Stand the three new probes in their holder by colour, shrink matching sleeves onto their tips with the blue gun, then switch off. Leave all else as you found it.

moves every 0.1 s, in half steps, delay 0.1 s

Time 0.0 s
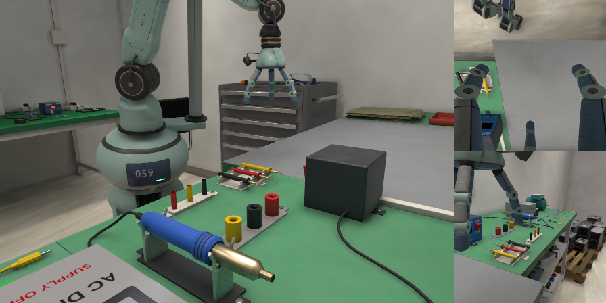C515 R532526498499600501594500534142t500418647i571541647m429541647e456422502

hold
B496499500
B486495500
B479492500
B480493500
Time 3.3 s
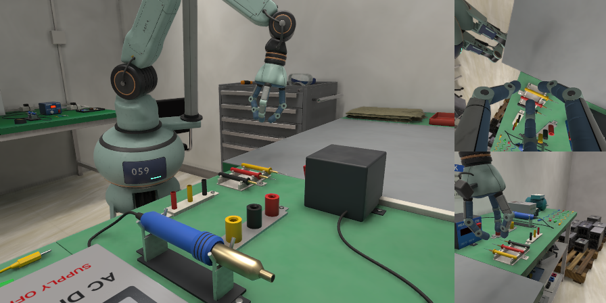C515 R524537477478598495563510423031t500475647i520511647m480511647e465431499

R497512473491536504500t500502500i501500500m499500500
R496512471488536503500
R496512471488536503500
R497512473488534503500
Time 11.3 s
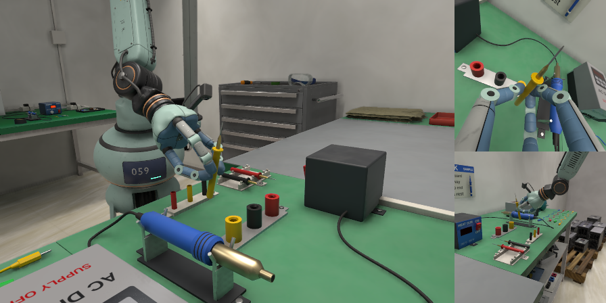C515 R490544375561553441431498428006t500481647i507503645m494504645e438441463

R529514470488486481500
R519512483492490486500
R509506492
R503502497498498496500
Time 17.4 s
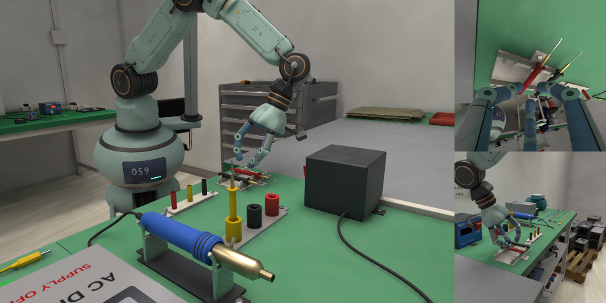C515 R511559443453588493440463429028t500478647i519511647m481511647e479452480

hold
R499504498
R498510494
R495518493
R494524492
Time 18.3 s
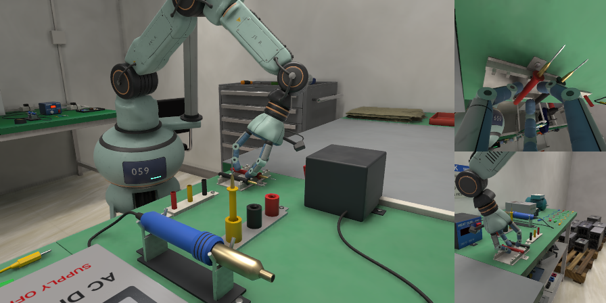C515 R509566440453588494440463429028t500478647i519511647m481511647e480455478

Ri501500500
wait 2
Rt500505500i496497500m504497500
hold
Rt500505500i496497500m504497500
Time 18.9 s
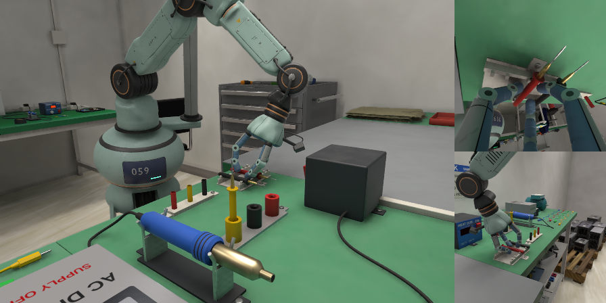C515 R509566441453588493440463429024t500480647i517510647m482510647e480455478

Rt500500499i495497500m505497500
Rt500500499i495497500m505498500
Rm505498500
Ri495497500m505497500
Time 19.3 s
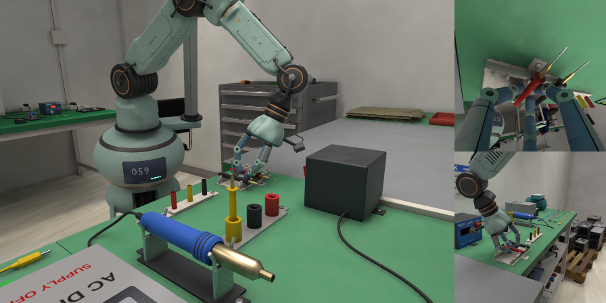C515 R509566441453588493440463429016t500480647i512507647m487507647e480455478

Ri495497500m505497500
Ri495497499m505497499
Rt500503499i496498497m504498497
Rt500509497i491495494m509495494
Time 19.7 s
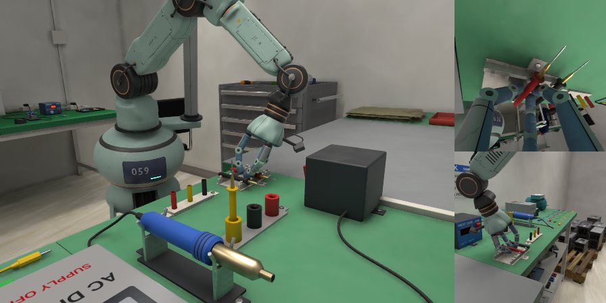C515 R509566440453588493440463429011t500480647i508505647m491505647e480455478

Rt500514494i487492490m513492491
Rt500514494i487491491m513491491
Rt500513494i487490491
Rm512491492
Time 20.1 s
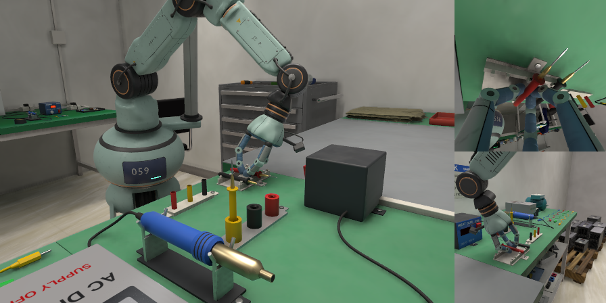C515 R509566441453588493440463429006t500482646i506504645m494505645e480455478

Ri488491492
hold
R500494500
R500482500
R498468496498500496500
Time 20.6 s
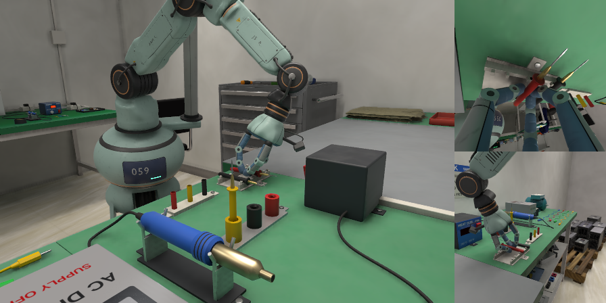C515 R509565440453588493440463429006t500482646i506504645m494504645e480455478

R499454487497498488500t500514493i489490492m511490492
R497454477494496481500
R496466469491496473500
R495478463489494468500
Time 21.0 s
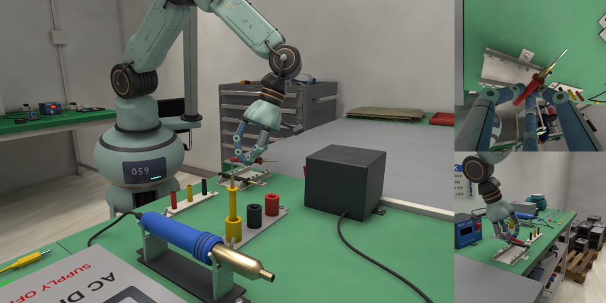C515 R509557437463592489438467429006t500482646i506504645m493504645e474447480

R494482461488494466500
R495484463488494466500
R495484463488494466500i490489492m511489492
R494484461486494467500
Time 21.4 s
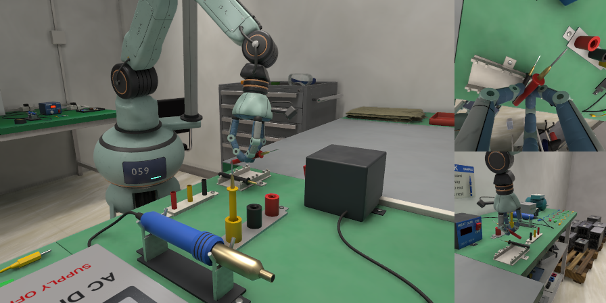C515 R508553428487597479433476429006t500482646i506504645m493504645e463438481

R496486460486494467500
R496486460484494468500
R495484458484496468500m510490492
R495484458482496468500
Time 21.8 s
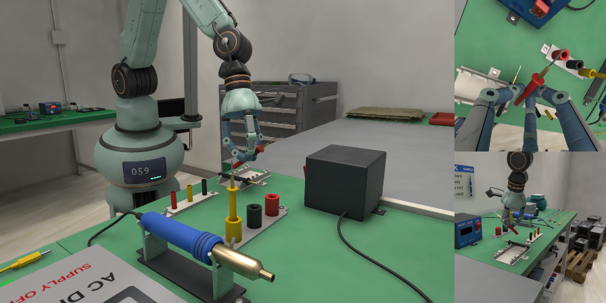C515 R508550419512594468431485429006t500482646i506503645m494504645e454432483

R495486458483494470500
R497486458482494468500i490490493m509489493
R497486458480496469500
R497486458480496469500
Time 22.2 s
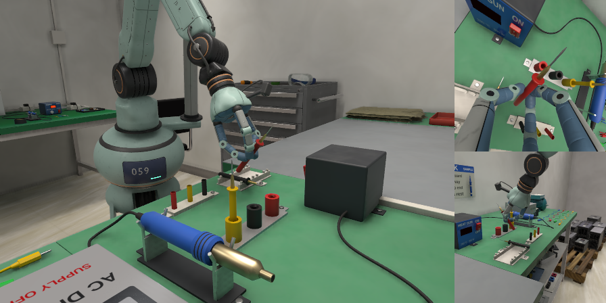C515 R508546410534584457431491428006t500482646i506503645m494504645e448430482

R498488455481496471500
R503490455480494469500
R509496459480492469500i491489493
R517502463481492471500
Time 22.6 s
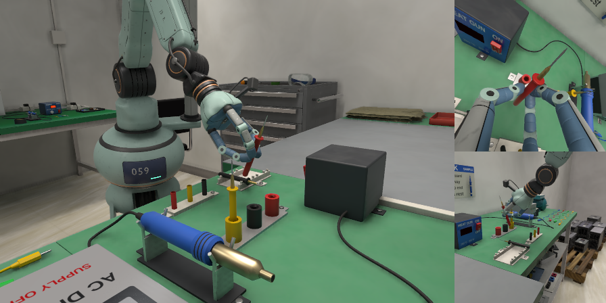C515 R509544400553567448432496426006t500481646i506503646m493504646e446432478

R524508464481492471500
R525512468481492471500
R527516471482492473500
R522514480487494479500t500515492i492490493m508490493
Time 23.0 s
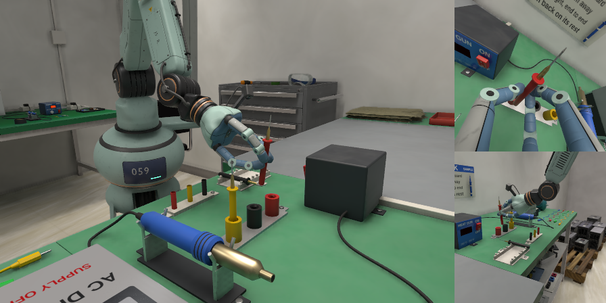C515 R514545392568546443436499423006t500481646i506503646m493503645e448440468

R514508487492496486500
R508504494494496492500
hold
hold
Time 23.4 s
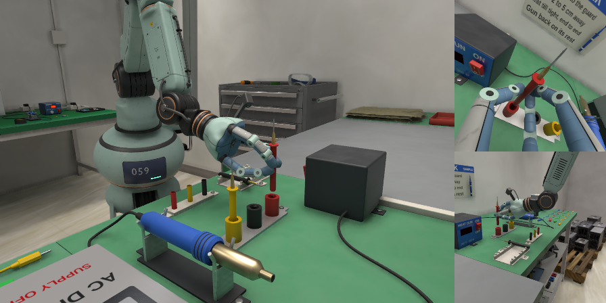C515 R517546390574536443439500421006t500481646i506503646m493503645e450447462

hold
R498508501
R498516501t500516492i493489494m507490494
R498522501
R500524500
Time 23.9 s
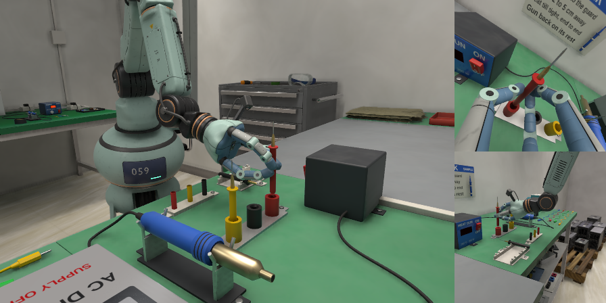C515 R517548390574536443439500421006t500481646i506503646m493503645e451448461

R500526500
R501526502
R500526500
R500524500
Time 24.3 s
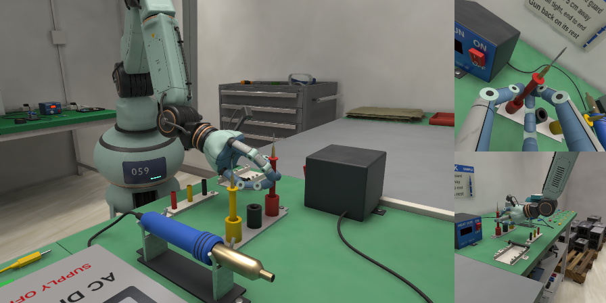C515 R517553390574536443439500421006t500481646i506503646m493503645e452452458

R500522500
R500518500
R500510500
hold
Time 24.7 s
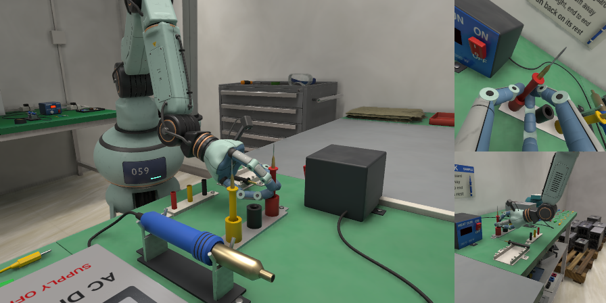C515 R517558390574536443439500421006t500481646i506503646m494503645e453456456

R500502500m505490495
hold
Rt500512494i494493495m505494496
Rt500504499i498497499m501497499
Rt500499500i501500500m499500500
Rt500497500i503501500m497501500
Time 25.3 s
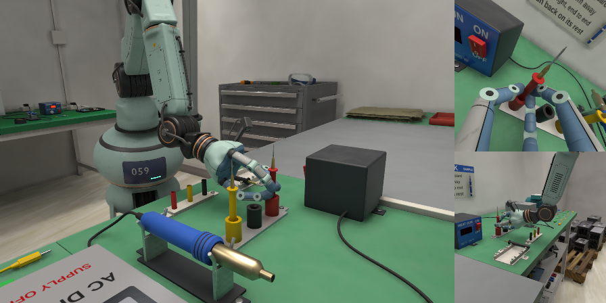C515 R516558390574536443439500421007t500481646i507503646m494504645e453456456

Rt500495500i504502500m495502500
Rt500493500i511507500m487507501
Rm484508501
Rt500501500m483508502
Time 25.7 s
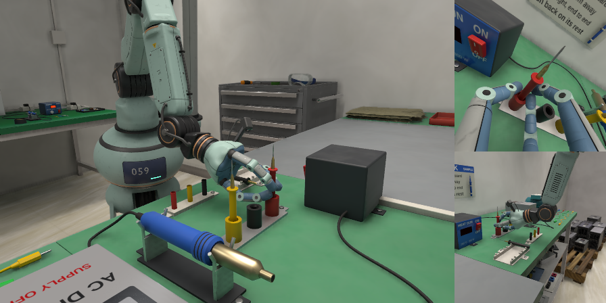C515 R516559390574536443439500421015t500475647i511505646m492506644e453456456

R499500503t500505500m484506503
R492494508m489503502
R482486514m501499501
R472480527505500507500m506497500
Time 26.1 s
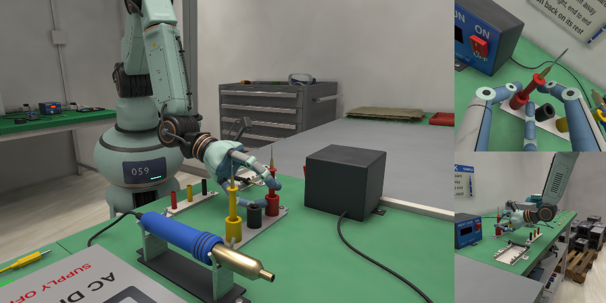C515 R516558391574536443439500421033t500477647i519510646m475514647e453455456

R465478536510502513500
R474480541514502522500
R483486542518502527500
R491490541520502531500
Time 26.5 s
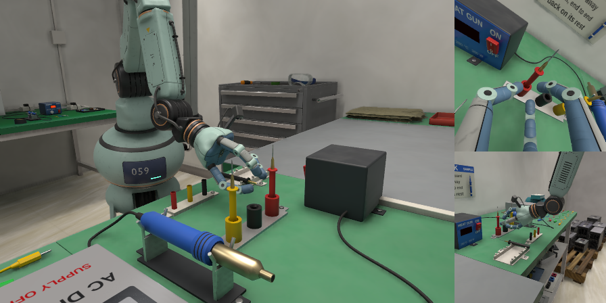C515 R510554398570546445438499421029t500478647i519511646m480512647e449445463

R493494540518504532500
R494494537518504532500
R494492537518504532500
R494492537516504532500
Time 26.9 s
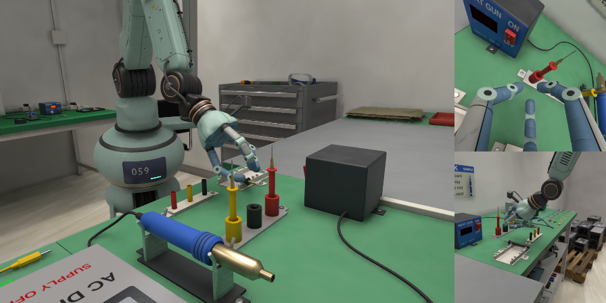C515 R508553407556568452437496423028t500478647i519511646m480511647e448436474

R495494539516504532500
R495494539518504532500
R495496539516504532500
R496496536516504532500
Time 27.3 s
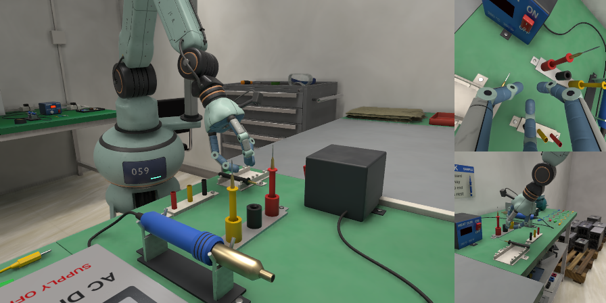C515 R506552416536584460436491424028t500478647i519511646m480511647e448431482

R496496536516506532500
R495496539514506533500
R496498536514506533500
R497500534515506535500
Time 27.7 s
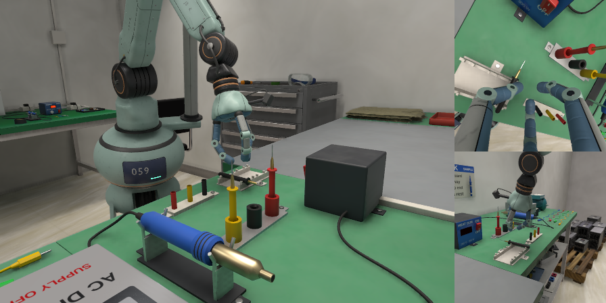C515 R504551424513594469436484424028t500478647i519511646m480511647e451430485

R497504529513508536500
R499508524512508534500
R501512519512508534500
R501518513512510534500
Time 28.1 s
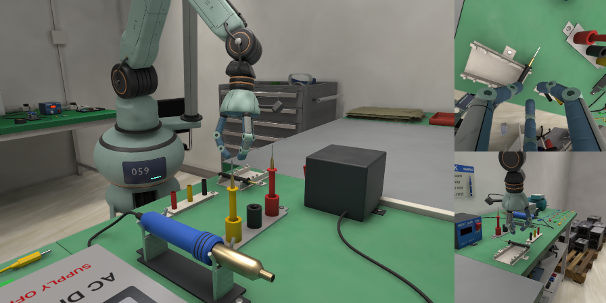C515 R503552431487597479438476426028t500478647i519511646m480511647e458434484

R503524507510512533500
R502526506509512531500
R503524503507510527500
R503520501506506519500
